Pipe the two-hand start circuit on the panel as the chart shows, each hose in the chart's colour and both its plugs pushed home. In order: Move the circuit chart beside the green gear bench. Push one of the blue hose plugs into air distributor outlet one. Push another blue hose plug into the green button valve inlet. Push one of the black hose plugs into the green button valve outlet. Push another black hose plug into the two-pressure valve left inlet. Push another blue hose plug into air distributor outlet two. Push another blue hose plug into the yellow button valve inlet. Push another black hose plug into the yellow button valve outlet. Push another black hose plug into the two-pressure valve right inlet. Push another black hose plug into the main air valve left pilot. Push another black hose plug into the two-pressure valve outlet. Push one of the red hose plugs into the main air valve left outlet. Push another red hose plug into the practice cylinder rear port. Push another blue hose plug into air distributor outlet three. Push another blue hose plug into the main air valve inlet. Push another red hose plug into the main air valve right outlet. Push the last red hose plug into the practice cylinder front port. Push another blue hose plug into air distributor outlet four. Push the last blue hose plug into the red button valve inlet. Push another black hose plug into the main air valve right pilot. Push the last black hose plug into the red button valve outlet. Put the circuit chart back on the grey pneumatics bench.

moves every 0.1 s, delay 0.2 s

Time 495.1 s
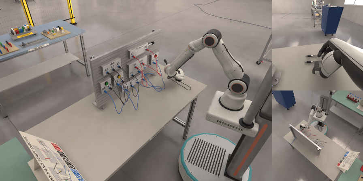C539 R588764629481584551594500535010t524544655i525589657m509561605r486557594l470555584e624631546

hold
R498505510500499500500
R494512520500498500500
R492515523500497500500
R492514521500497501500
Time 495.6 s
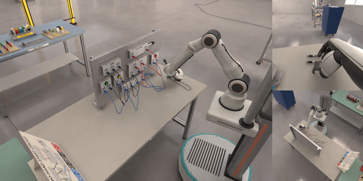C539 R587766632481584551593499536010t524544655i525589657m509561605r486557594l470555584e623632547

R496513513500498501500
R500511504
R501508499
R500507499
R500505499
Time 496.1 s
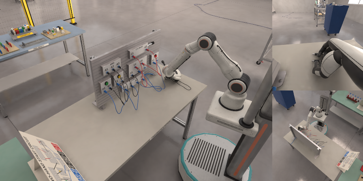C539 R584774639479584550592500539010t524544655i525589657m509561605r486557594l470555584e619640553

R500504500
hold
Ri499500500
R501502500
hold
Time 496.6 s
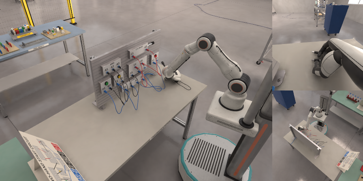C539 R584775639479584550592500539009t524545654i525589656m509561605r486557594l470555584e618641554

hold
Rt500504500i501496500
hold
Rt500504500i501496500
Rt499503500i500496500
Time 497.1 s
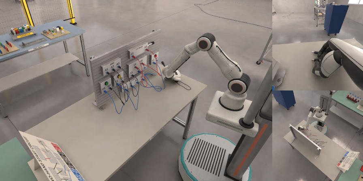C539 R584775639479584550592500539005t525547654i526586656m509561605r486557594l470555584e619641554

Ri500496500
Rt499503500i500496500
Rt499503500i500495500
Rt499503500
Rt499500500i500499500
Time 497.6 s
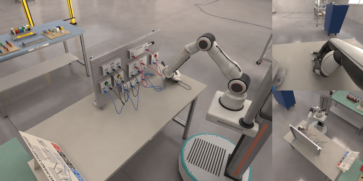C539 R584775639479584550592500539000t525550654i526582657m509561605r486557594l470555584e619641554

Rt500505498i501495497m500500498r500500497l500501498
Rt501509496i502491495m500500495r500500496l501501496
Rt501511496i502490495r500500496
R501500499m500500495r500500496l501501496
R501496499m500500496r500500496l501501497
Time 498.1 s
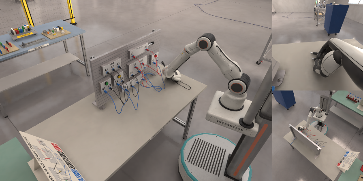C539 R584775639479584550592500539000t525552654i526579655m509562601r486557590l470556581e619641554

R501490500i501491496m500500496r500500496l501501497
R501481500t500507497i501493497m500500496r500501496l500501497
R501481500t500504498i501496499m500500496r500501496l500501497
R501490499m500500496r500501496l500501497
Rm500501496r499501496l500501497
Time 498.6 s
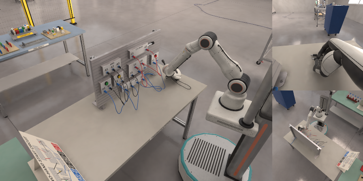C539 R584769639478584550592500539000t525552655i526579656m509562594r486557584l470558576e621637552

hold
Rm500502498r499502498l500501498
Rm500502498
R501493500501498502500
R503480500503494506500r500502499
R505469499504490510500i500495498
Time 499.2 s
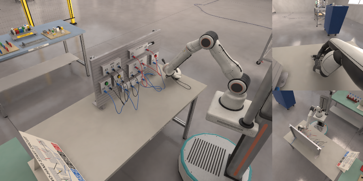C539 R584769639478584550592500539000t525552655i527579657m509564589r486559580l469560572e622636551

R506466496503487515500t500506497i500494497
R504469491501487519500t500507496i501493496
R502475486498489521500t501508496i502492496
R498481482494492521500t501509496i502491496
R493485480490494521500t501510495i502490495
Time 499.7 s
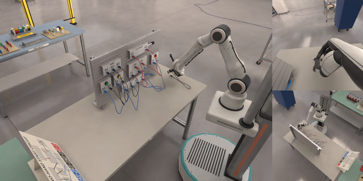C539 R584753637448572546579520557000t525552655i526579656m509564589r486561580l469560572e641619543

R489486478487495521500
R486485477485496519500t501511495
R484483475483497519500
R482480472483497519500
R483481471483496518500
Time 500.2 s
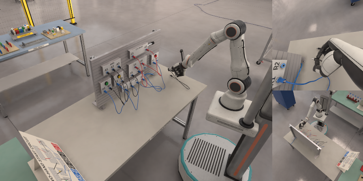C539 R577744624421555527560559554000t525552655i527579656m509564589r486561580l469560572e655612535

R484481470483496518500
R483481470482495517500
R482481471481494517500
R477484474481493515500
R470486479480491512500
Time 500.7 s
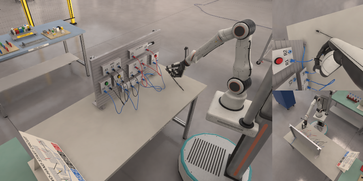C539 R568734609407534511536586535000t525552655i527579656m509564589r486561580l469560572e661609530

R461490485481488509500
R454496493484486505500
R450501499487487502500
R453505504491489500500
R462505509495492500500
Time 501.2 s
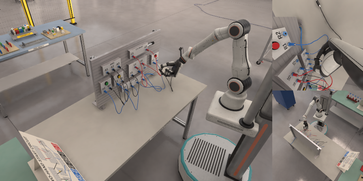C539 R547727597403516484516599505000t525552655i527579656m509564589r486561580l469560572e651615542

R472503514
R480500516500498501500
R485498514
R489498511
R495499505t500510496i501491496
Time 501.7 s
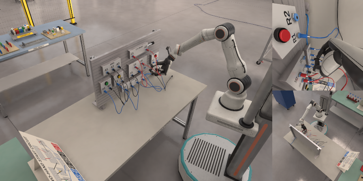C539 R531729602405515473516599500000t525552655i527579656m509564589r486561580l469560572e641624552

R499499501t500509496i501492496
R501499500500501500500t500505498i500495498
hold
hold
R499499501
